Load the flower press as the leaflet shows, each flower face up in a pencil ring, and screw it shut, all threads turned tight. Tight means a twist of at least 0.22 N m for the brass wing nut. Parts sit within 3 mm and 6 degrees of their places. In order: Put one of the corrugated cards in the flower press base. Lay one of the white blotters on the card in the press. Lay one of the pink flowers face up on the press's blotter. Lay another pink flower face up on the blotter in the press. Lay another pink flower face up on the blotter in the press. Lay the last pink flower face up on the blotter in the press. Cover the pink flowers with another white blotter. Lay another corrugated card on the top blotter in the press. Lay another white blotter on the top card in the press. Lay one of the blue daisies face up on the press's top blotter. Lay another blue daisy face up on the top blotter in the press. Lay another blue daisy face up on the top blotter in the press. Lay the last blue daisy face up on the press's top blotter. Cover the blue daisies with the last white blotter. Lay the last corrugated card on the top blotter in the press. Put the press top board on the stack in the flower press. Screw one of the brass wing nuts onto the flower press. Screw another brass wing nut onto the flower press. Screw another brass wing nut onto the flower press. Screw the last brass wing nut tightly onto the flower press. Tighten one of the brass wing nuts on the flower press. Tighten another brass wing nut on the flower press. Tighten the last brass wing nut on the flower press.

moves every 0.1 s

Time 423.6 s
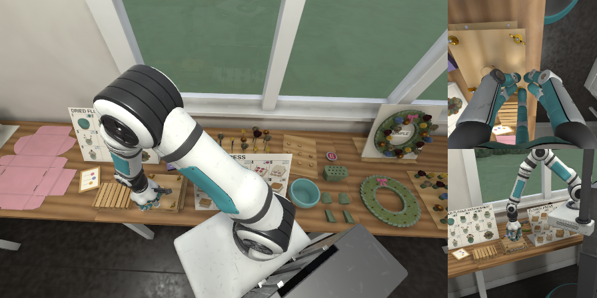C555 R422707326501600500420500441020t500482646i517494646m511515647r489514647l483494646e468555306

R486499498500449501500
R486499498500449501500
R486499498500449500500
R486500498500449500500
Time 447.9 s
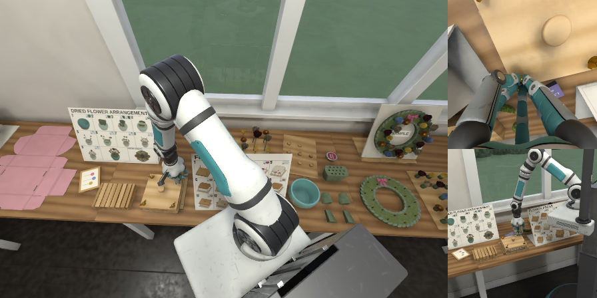C555 R442719361500600500484500599007t500483646i509496651m505507650r494508650l486495646e474564330

R503500501500552500500t500521487i470511472m482475472r518476473l527510481
R503499500500552500500t500521487i469511472m482475473r519475473l528510480
R503498500500552501500i470511474m482477476r518476476l526509481
R503499500500552501500m484480479
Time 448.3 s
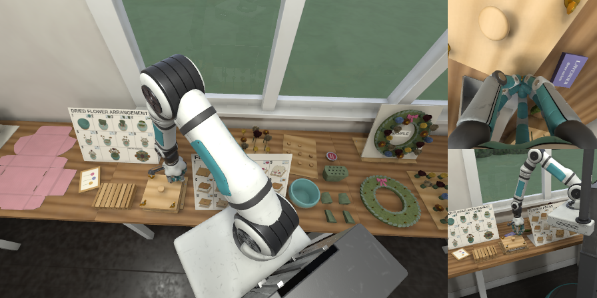C555 R443719361500600500558500582001t500486646i508496647m504503645r496506646l488496645e474564330

R503500500500552500500t500516490i474510479m486483483r514480482l522507484
R503500499500551500500
R502500499500551501500
R502500499500552501500
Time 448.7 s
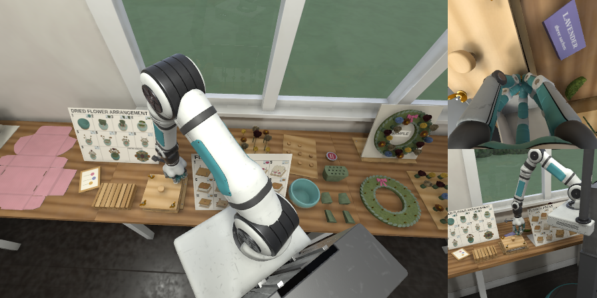C555 R444719361500600500598500519003t500485646i509494648m506503645r497507646l490497644e474564330

R502500499500553500500t500518488i472512477m483482481r514478480l520505486
R502500499500553500500t500519488i471512476m483481481r514477480l521505486
R502500500500549501500t500521487i469514474m481482480r511474478l522505483
R502500502500532501500m478483479l521504484
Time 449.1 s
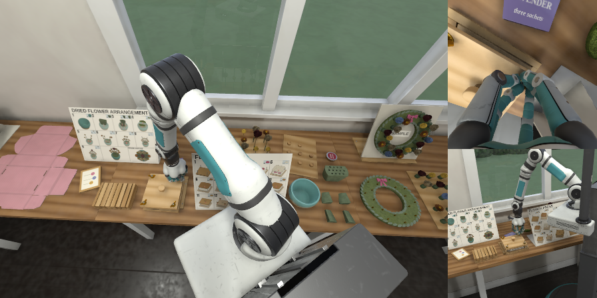C555 R444719360500600500588500452014t500485646i511489649m513497644r511512643l495501642e475564331

R503500503500514500500r502471481
hold
Ri467519473r499471482
R504500502500502501500t500516491i473513482m482486485r502477486l514502490
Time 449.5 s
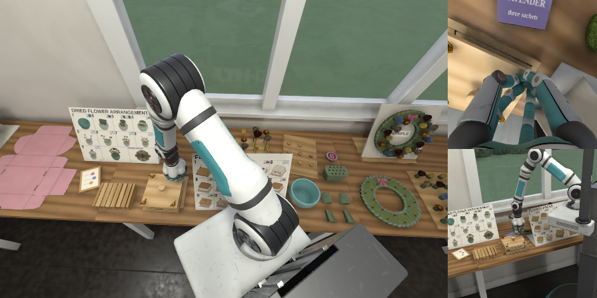C555 R444719360500600500586500449015t500485646i512488649m514497644r512513642l495501641e475564330

R504500503500494501500t500505497i490506495m493496496r501493496l505501497
R504499504500487500500t500499500i500501500m500501500r500501500l499500500
R503499503500490500500i500500499r500501500
R503499503501496500500i500501499m501501500r500500499l497500501
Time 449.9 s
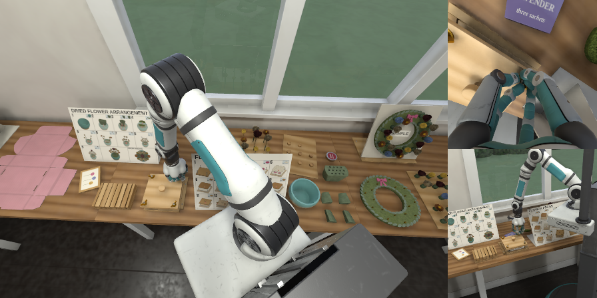C555 R444719360500600500593500462018t500482647i514486650m515498645r511516644l495501641e475564330

R502500503501493501500t500500499m501501500r500499499l498500501
R502499504500487501500t500498499i501501499m502502500r499501499l496499500
R502499504500484500500t500497499i501500499m502502500
R501498503501484500500l497499500
